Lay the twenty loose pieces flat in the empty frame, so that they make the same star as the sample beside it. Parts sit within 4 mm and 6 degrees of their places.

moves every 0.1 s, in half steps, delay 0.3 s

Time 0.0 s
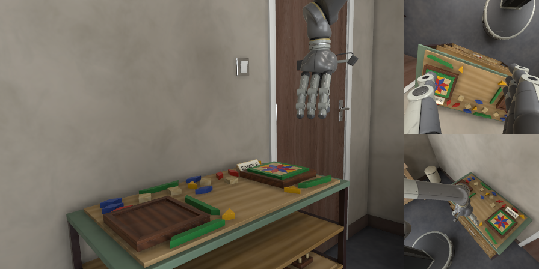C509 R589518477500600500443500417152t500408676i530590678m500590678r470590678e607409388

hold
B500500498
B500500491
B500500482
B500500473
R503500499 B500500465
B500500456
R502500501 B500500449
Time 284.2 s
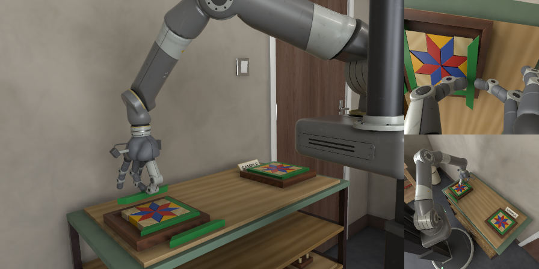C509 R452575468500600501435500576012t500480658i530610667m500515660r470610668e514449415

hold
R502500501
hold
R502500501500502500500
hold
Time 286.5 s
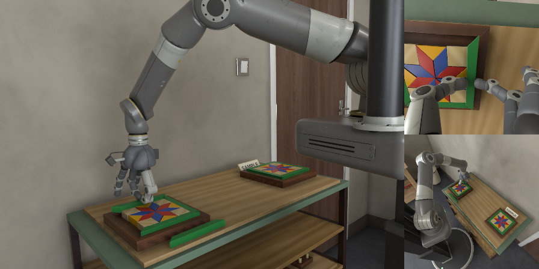C509 R450581467497600499438499578012t500480658i530610667m500515660r470610668e512453416

R500504500501500498500
R498508499505500496500
R498508499505500496500
R498502499
R500500500
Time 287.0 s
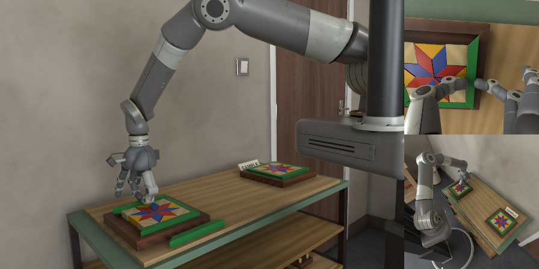C509 R451582468498600500438499578012t500480658i530610667m500515660r470610668e512453416

hold
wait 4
Rt500501500m500499500
Rt500501500m500499500
Rt500498500m500502500
Rt500497500m500503500
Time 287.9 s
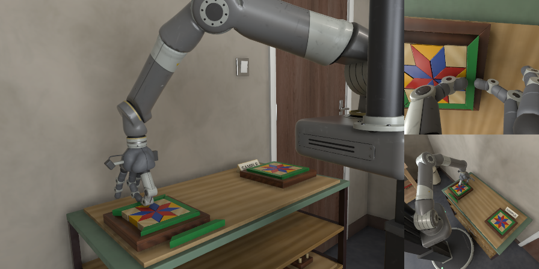C509 R450582467500600501438499578012t500480658i530610667m500515660r470610668e511455415

Rt500494500i500502499m500506500r500502499
Rt500487500i500508495m500514500r500508495
Rt500487501i500509494m500514500r500510493
Ri500509493r500510493
Ri500507494r500507494
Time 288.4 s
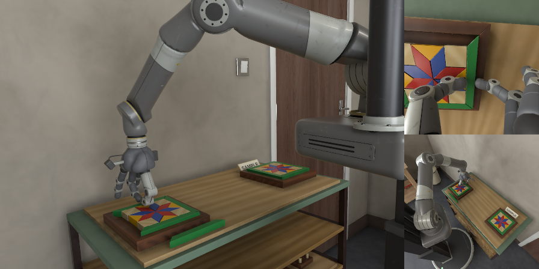C509 R450582467500600501438499578017t500478658i530611667m500518660r470610667e511455415

Rt500498500
Rr500502498
Ri500502499
R500488500r500501499
R500470500
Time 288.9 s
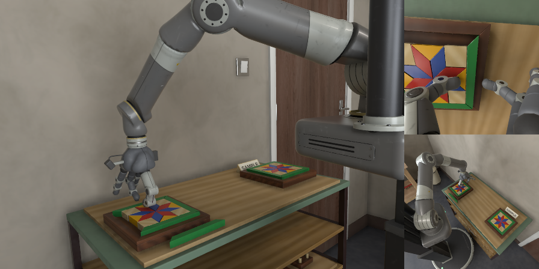C509 R450582467500600501438499578043t500465658i530623658m500532660r470623658e511455415

R507460485500504500500
R515462457500512500500
R520472437500520500500
R523486429499526502500e520476442
R522496438497526501500e516484447
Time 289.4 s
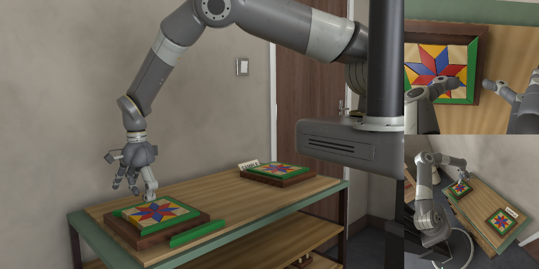C509 R451577466499600501439499579044t500465658i530625657m500532660r470624657e513451413

R519500451498520499500
R512500470500512500500
hold
R501500498
R500500500498500499500
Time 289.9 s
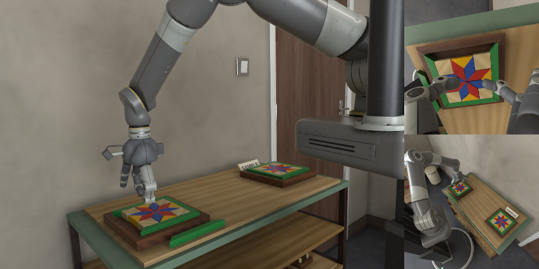C509 R456573450499600500457499590044t500465658i530625657m500532660r470624657e518444400

R500500500
hold
Rt500500499i500490508m500495503
Ri500484513m500506504
Ri500484512m500508504
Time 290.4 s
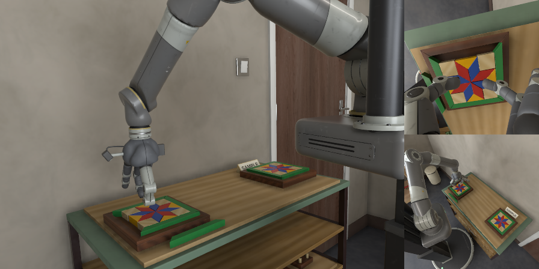C509 R457573448499600500459499591044t500465658i530625657m500532660r470624657e518444398

Ri500488508m500510504
Ri500495503m500507503
Ri500495502m500506503
Ri500495502m500505503
Ri500494503m500505503
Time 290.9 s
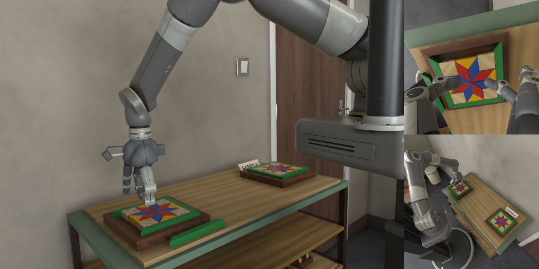C509 R457573448499600500459499591050t500465658i530608670m500539665r470624657e518444399

Ri500493503m500505503
Ri500493503m500505503
Rm500505503
Ri500495501m500505503
Ri500495501m500505502
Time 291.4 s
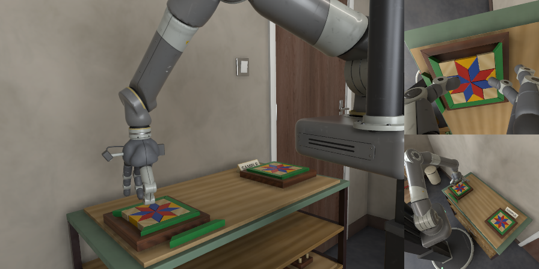C509 R457573448499600500459499591059t500465658i530599674m500547670r470624657e518444399

Ri500495501m500506502e503494511
Ri500494501m500506502e505482529
Ri500494501m500506502e508474545
Ri500494501m500506502e507474549
Ri500494501m500506501e508478547
